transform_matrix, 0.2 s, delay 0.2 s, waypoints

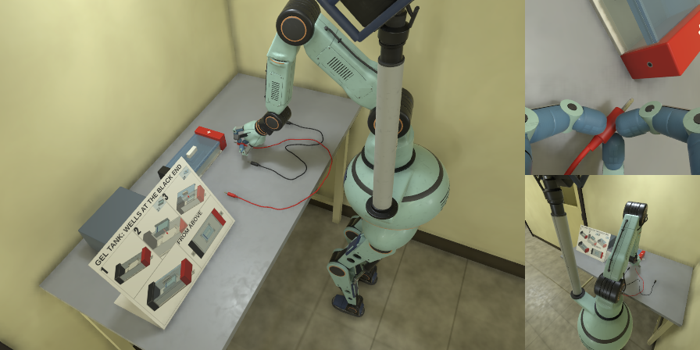R 505 71 42, 67 3 -74, 40 -85 34, 10, tips 0 -14 132, 10 6 131, -11 7 132. Base. Camera -200 946 1078, 39 -55 -74, -86 -49 -9
matrix: 0.617 0.405 0.675 0.505 0.527 -0.849 0.028 0.071 0.584 0.339 -0.738 0.042; gripper: 0.010; thumb: 0.000 -0.014 0.132; index: 0.010 0.006 0.131; middle: -0.011 0.007 0.132
base: 0.000 0.000 0.000

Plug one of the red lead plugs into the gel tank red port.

matrix: 0.608 0.392 0.690 0.511 0.523 -0.852 0.022 0.086 0.597 0.347 -0.723 0.038; gripper: 0.000; thumb: 0.000 -0.011 0.129; index: 0.010 0.005 0.131; middle: -0.005 0.000 0.126
